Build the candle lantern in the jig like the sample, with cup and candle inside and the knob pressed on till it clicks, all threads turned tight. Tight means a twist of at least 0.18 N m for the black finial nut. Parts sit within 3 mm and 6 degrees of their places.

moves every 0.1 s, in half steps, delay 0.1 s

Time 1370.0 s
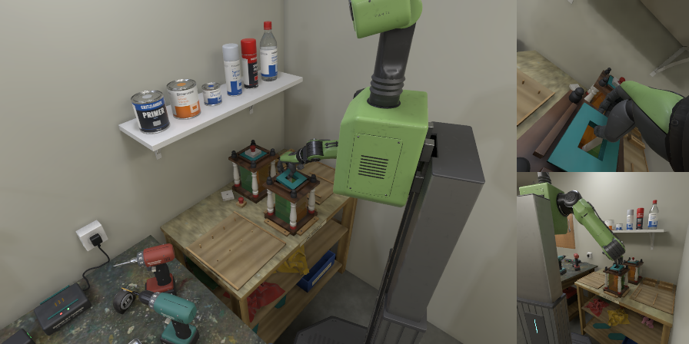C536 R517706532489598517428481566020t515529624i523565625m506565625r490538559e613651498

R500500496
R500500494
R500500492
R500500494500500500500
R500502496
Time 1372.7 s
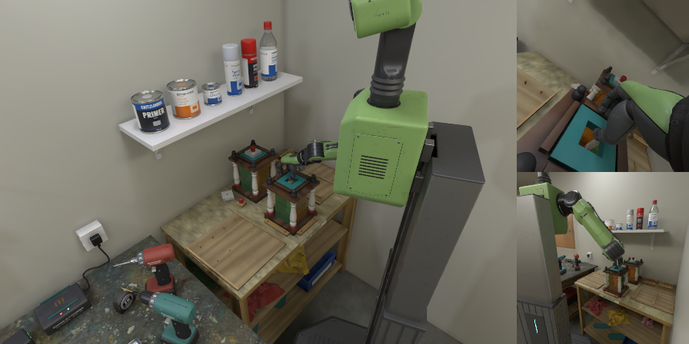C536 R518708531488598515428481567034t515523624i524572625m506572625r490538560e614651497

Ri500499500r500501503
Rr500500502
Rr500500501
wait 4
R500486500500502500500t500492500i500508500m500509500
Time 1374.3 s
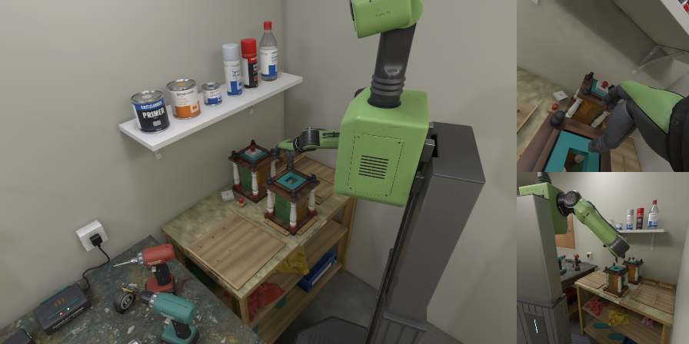C536 R514691537487598517446478582072t515503624i524590625m506590625r490540566e610648504

R456474540489542511500
R452474534485542513500
R447474525481540513500
R439472513479538513500
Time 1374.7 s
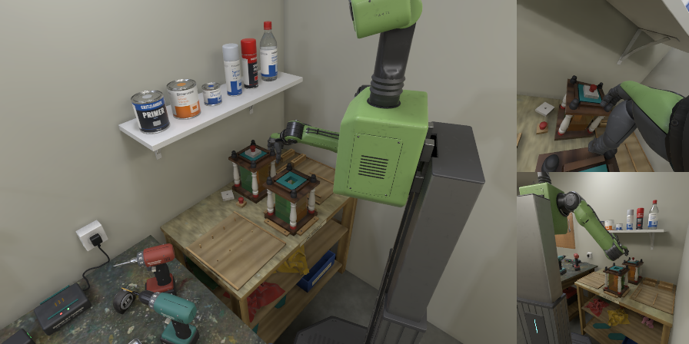C536 R504686544483598512476484596072t515503624i524590625m506590625r490540566e593657503

R432468503475536511500
R427462492473532511500
R427460484473528511500
R441464481478520507500
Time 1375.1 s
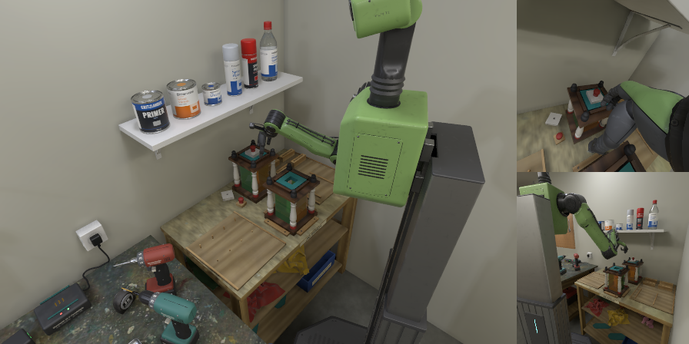C536 R489679543476597498502502600072t515503624i524590625m506590625r490540566e569661500

R459472484484512505500
R480486491
hold
hold
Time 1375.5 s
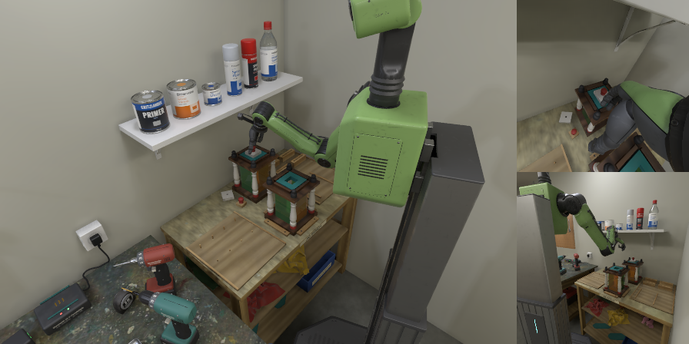C536 R481674540472596491509512599072t515503624i524590625m506590625r490540566e555660499

hold
hold
B500500503
B500500512
B500500527
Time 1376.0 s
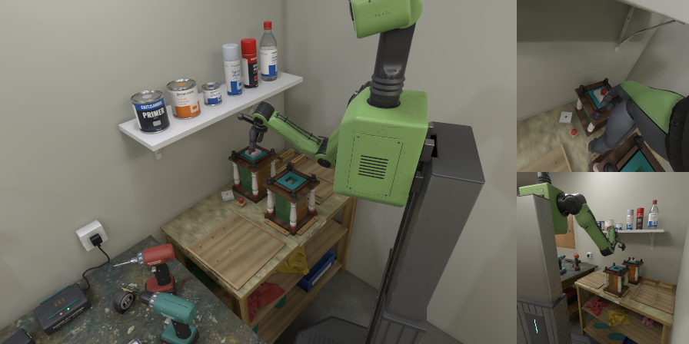C536 R481675540472596491509512599072t515503624i524590625m506590625r490540566e555660499

R498498498 B500500541
R496500496500500500500 B500500553
R496500496 B500500563
B500500570
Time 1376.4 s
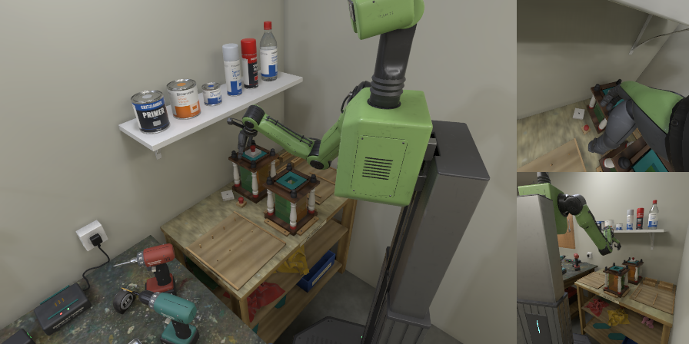C536 R467674530473596488498512599072t515503624i524590625m506590625r490540566e545660496

B500500575
B500500577
B500500576
B500500572
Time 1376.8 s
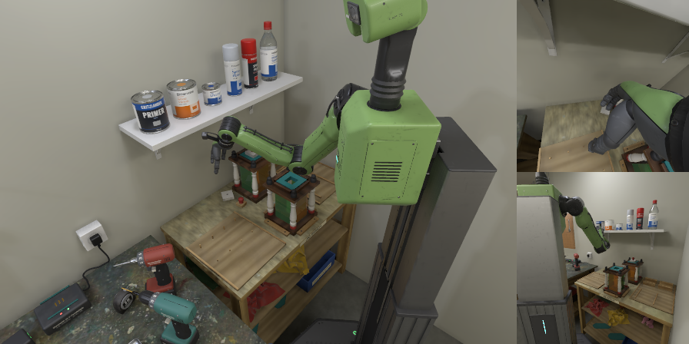C536 R443674504476596483477512597072t515503624i524590625m506590625r490540566e526660488

B500500566
B500500557
B500500546
B500500534
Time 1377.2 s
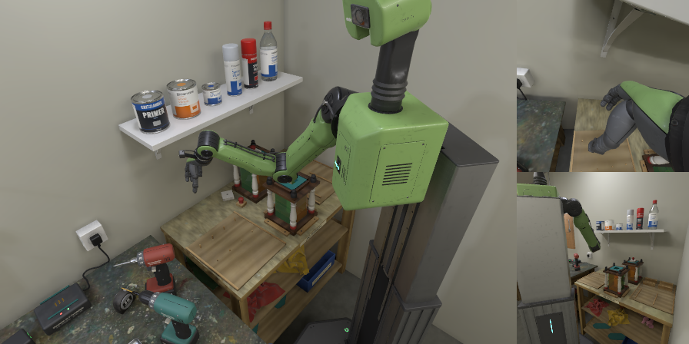C536 R425674474481596478457512590072t515503624i524590625m506590625r490540566e509660475

B500500520
R500500502
R502500502
hold
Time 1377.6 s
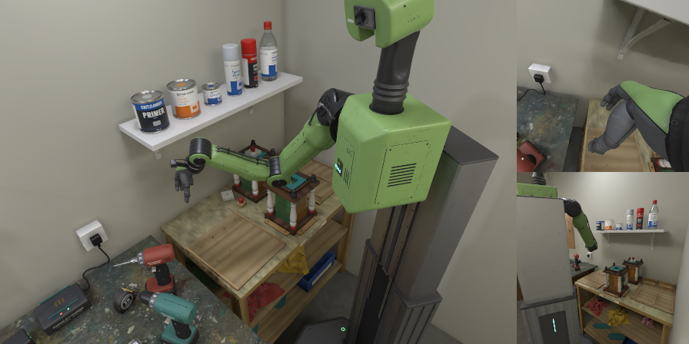C536 R422674466482596477453512587072t515503624i524590625m506590625r490540566e507660473

hold
hold
hold
R500502500
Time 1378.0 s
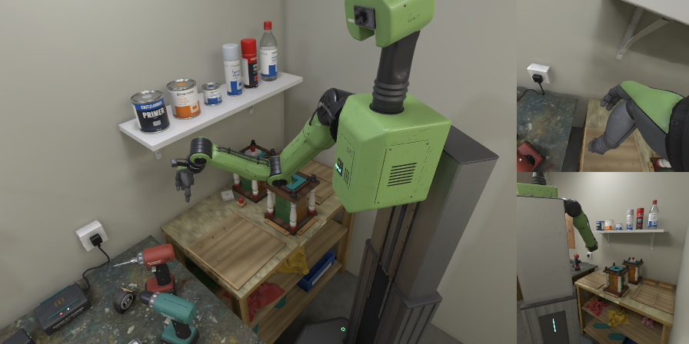C536 R422675467482596477453512587072t515503624i524590625m506590625r490540566e507660473

R500506500e500506500
R500514500e500516500
R500524500e500526500
R500532500e500534500
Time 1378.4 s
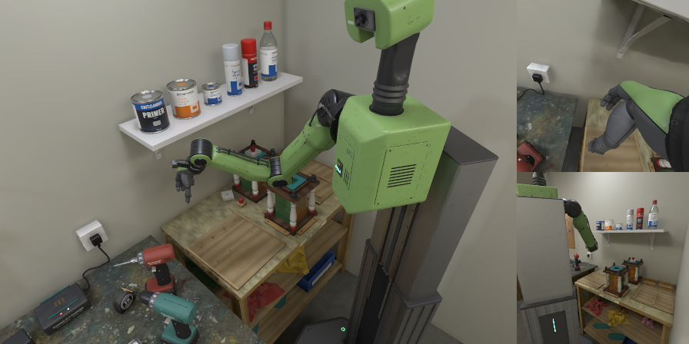C536 R422677467482596477453512587072t515503624i524590625m506590625r490540566e507663473

R500540500e500540500
R500548500e502544500
R500552500e504546500
R500550498e504546500
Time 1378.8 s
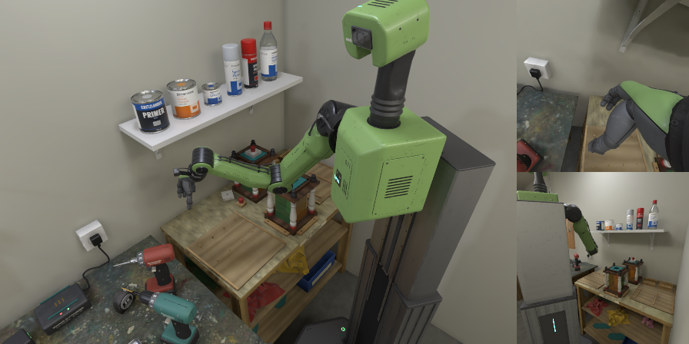C536 R422686467482596477453512587072t515503624i524590625m506590625r490540566e508672473

R500544498e500544500
R500546500e500544500
R500544500e500544500
R502544500e500544500
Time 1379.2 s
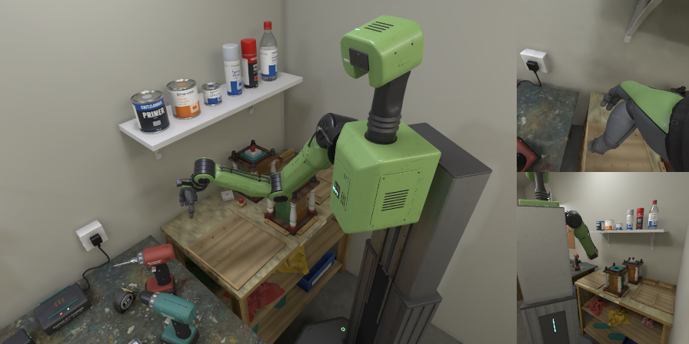C536 R422695467482596477453512587072t515503624i524590625m506590625r490540566e508679473

R500540500e500544500
R500542500e500544500
R500544500e500544500
R500546498e502544500
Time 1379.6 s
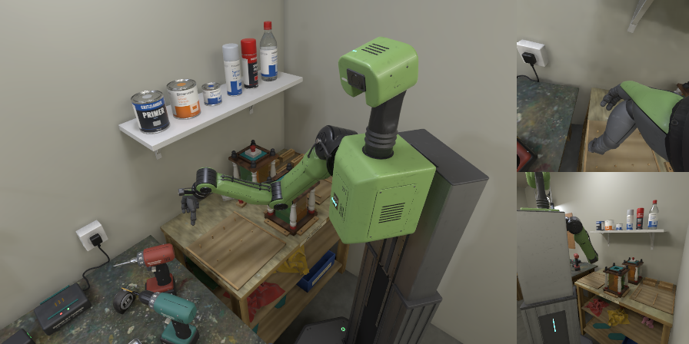C536 R422704467482596477453512587072t515503624i524590625m506590625r490540566e508689473

R500544498e500542500
R500540500e500542500
R500542500e500542500
R500540500e500542500
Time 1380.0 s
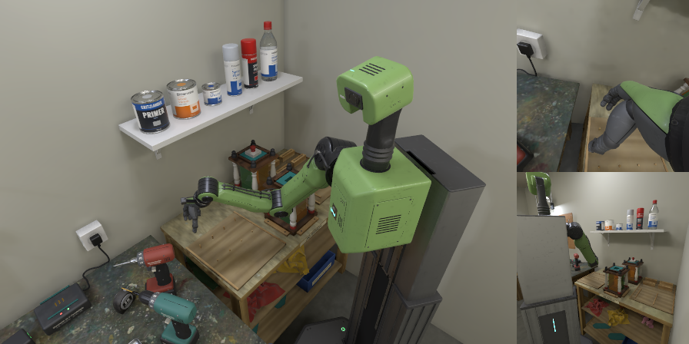C536 R422713467482596477453512587072t515503624i524590625m506590625r490540566e508698473

R500542498e500542500
R500542500e500542500
R500542500e500542500
R500540500e500542500
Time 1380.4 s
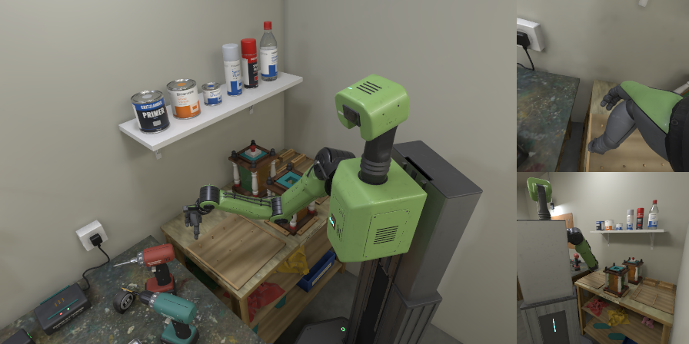C536 R422724467482596477453512587072t515503624i524590625m506590625r490540566e508709473

R500540500e500542500
R500542500e500542500
R500542498e500542500
R500542498e500542500
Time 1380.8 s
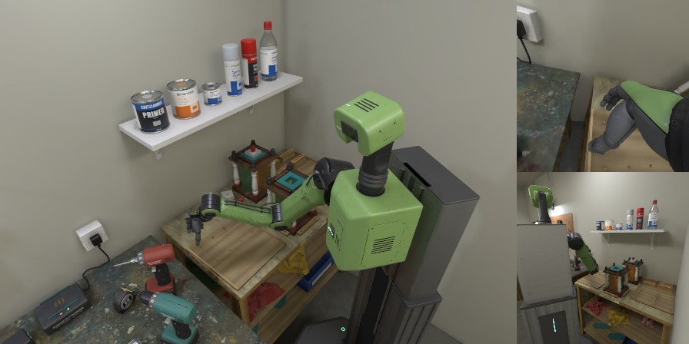C536 R422732467482596477453512587072t515503624i524590625m506590625r490540566e508718473

R500542500e500542500
R500536500e498540500
R502528500e494538500
R500518500e496526500
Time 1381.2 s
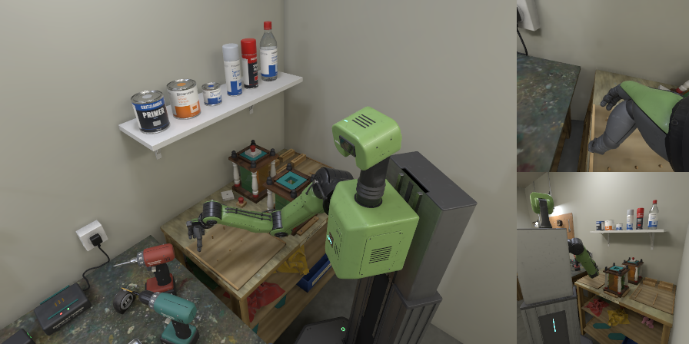C536 R422740467482596477453512587072t515503624i524590625m506590625r490540566e508725473

R500510500e498512500
hold
hold
hold
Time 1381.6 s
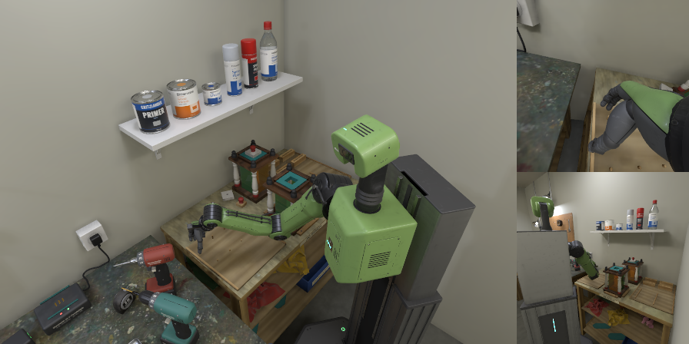C536 R422742467482596477453512587072t515503624i524590625m506590625r490540566e507728473

R498502502
R493504516504500498500
R484508539508502494500
R475514567511504489500
R470516590513506487500
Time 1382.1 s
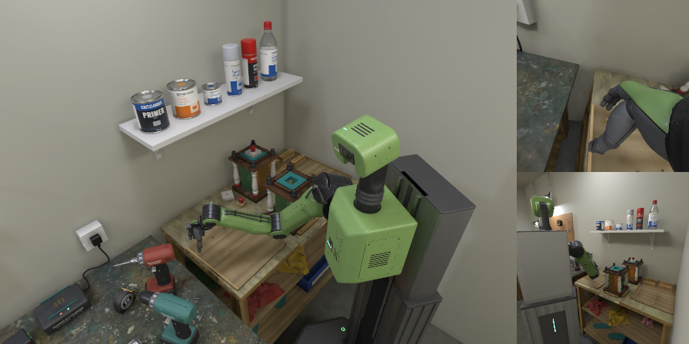C536 R421743470484597480453510588072t515503624i524590625m506590625r490540566e506727474

R471516604515506487500
R480514611515506487500
R488510617515506485500
R496508618513508485500
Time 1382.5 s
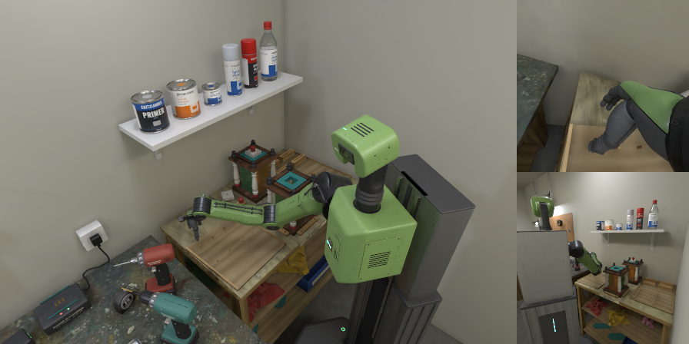C536 R415747491493599490458506591072t515503624i524590625m506590625r490540566e501720481

R504508616511510485500
R514506615511510485500
R524504613511510485500
R532504613509510486500
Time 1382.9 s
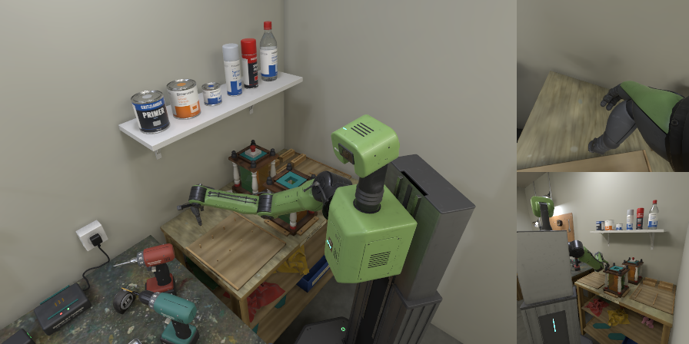C536 R416749516504600498464503593072t515503625i524590625m506590625r490540566e497712488

R541506608509510484500
R549506606507510484500
R555506601507510484500
R561504597507510486500
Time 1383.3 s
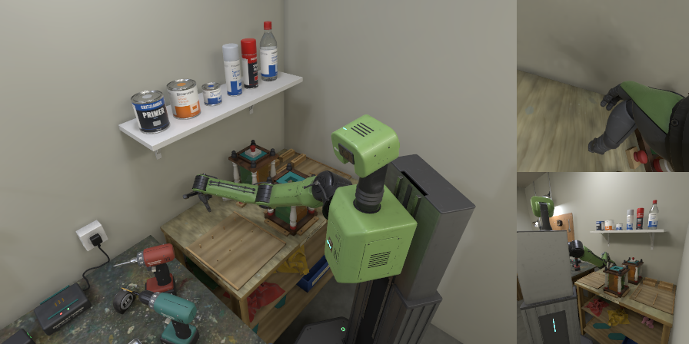C536 R424750539516599503471502596072t515503625i524590625m506590625r490540566e496705495

R565502591507510486500
R564502583505510486500
R553500565503508490500
R538498544504506492500
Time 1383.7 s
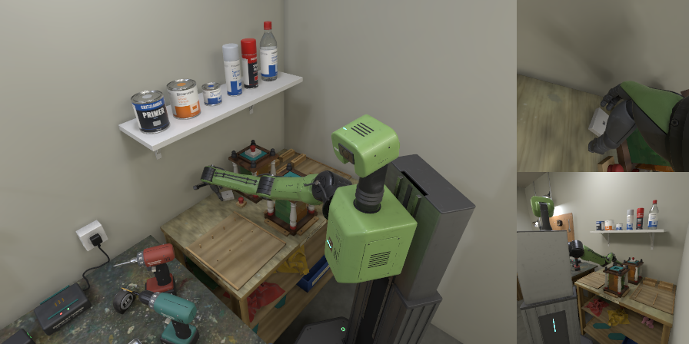C536 R438751559527596506479500598072t515503625i524590625m506590625r490540566e498699501

R521498521
hold
hold
hold
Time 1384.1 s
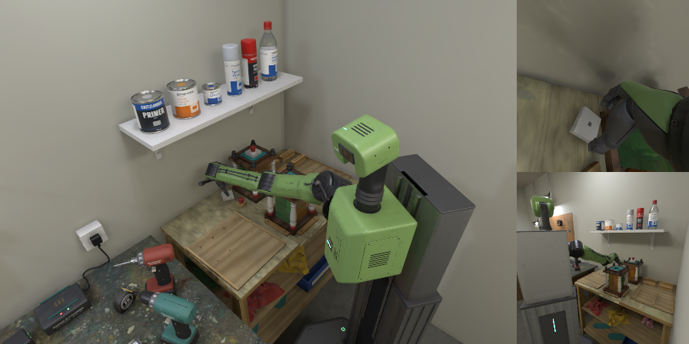C536 R443750565530595506481500598072t515503624i524590625m506590625r490540566e499697503

hold
R502514498500498500500
R502528498500494498500
R502536498500492498500
R500534500500492498500
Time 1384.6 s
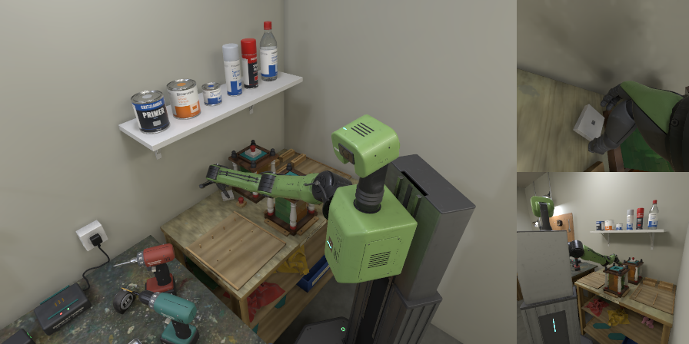C536 R444754565531595507479500598072t515503625i524590625m506590625r490540566e500699502

R500530500500492500500
R500524498500494500500
R500514498
hold
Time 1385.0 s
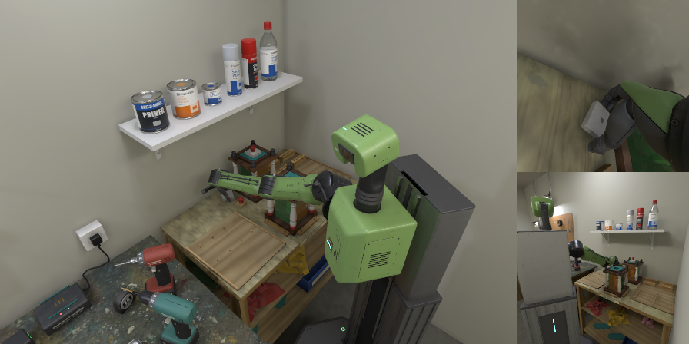C536 R444760565531595508474500596072t515503624i524590625m506590625r490540566e500700501

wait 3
Rt500504500i500495500m500496500
Rt500505500i500494500m500495500
Ri500494500m500495500
Rt500504500i500494500m500495500
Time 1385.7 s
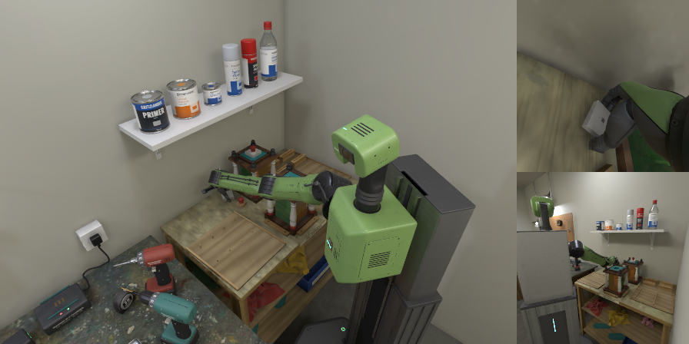C536 R444760565531595508474500596064t515507625i524585625m506587625r490540566e500701501

Rt500504500i500495500m500495500
Rt500504500i500495500m500495500
Rt500504500i500495500m500495500
Rt500499500i500500501m500495500
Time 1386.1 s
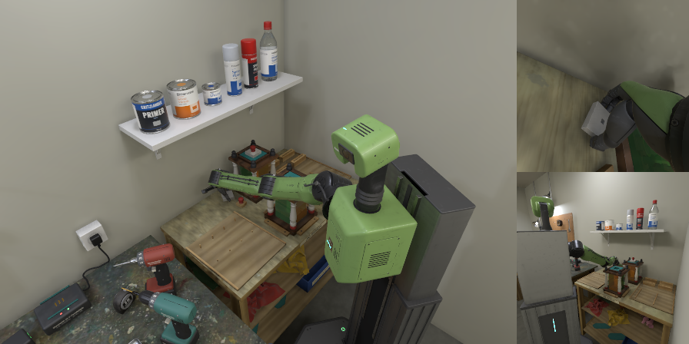C536 R444760565531595508474500596056t515510624i524580625m506581625r490540566e500701501

Rt500505500i500498500m500498500
Rt501518498i499492499m500493498r500501498
Rt502531495i499486498m500488497r500500497
Rt502533493i499485497m500486495
Rt502534493i499482497m500483496r500500497
Rr500500497
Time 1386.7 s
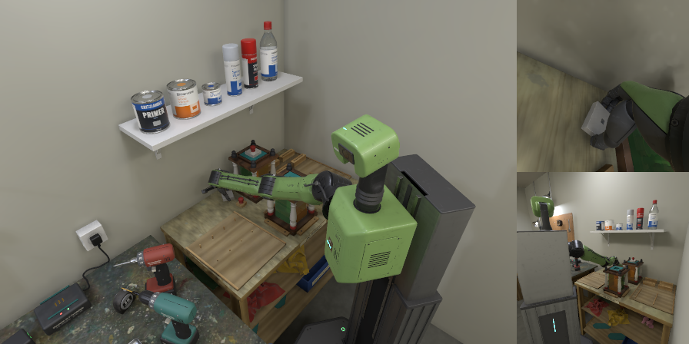C536 R444760565531595508474500596052t515512624i524579625m506579625r490540563e500701501

hold
Ri498483497r500501497
hold
Rt504534492r500497499
hold
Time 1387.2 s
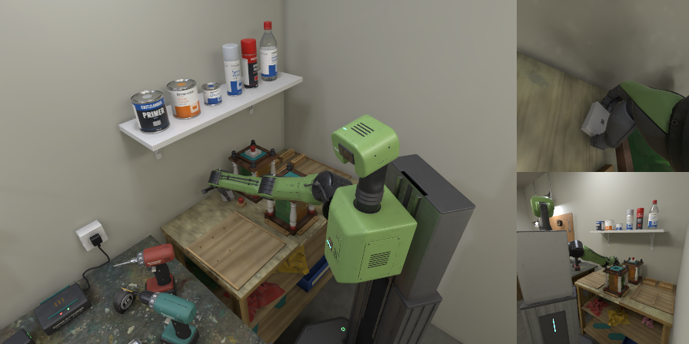C536 R444760565531595508474500596052t514511625i524578625m507579625r490541559e500701501

hold
Rt502534492
hold
hold
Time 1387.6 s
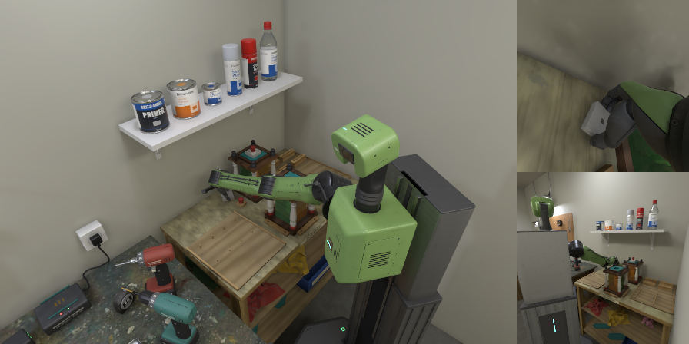C536 R444760565531595508474500596052t515512624i524578625m507579625r490537559e500701501

hold
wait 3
R500490500500502500500
R500480500500504500500
R500466500500508500500
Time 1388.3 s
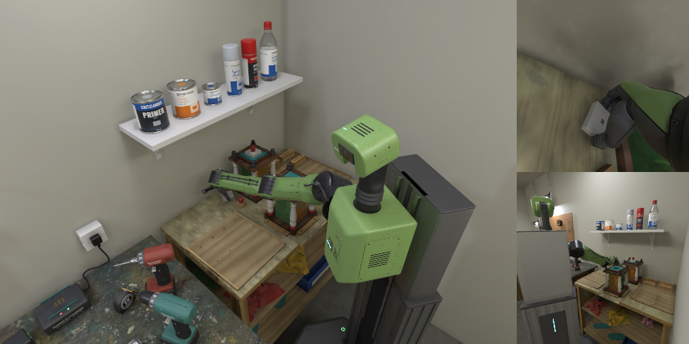C536 R444760565531595508474500597052t515512624i524578625m507579626r490537559e500700501

R500460500500508500500
R500462500500508500500
R500470500500506500500
R502482500
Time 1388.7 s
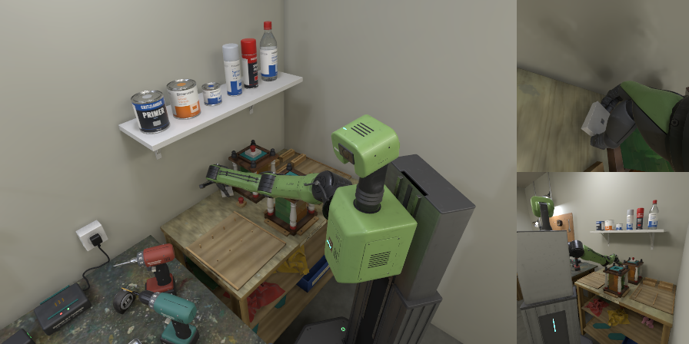C536 R444752565531595506479500598052t515512624i524578625m507579626r490537559e499698503

hold
hold
hold
R485500483500494500500
R468498464498488502500
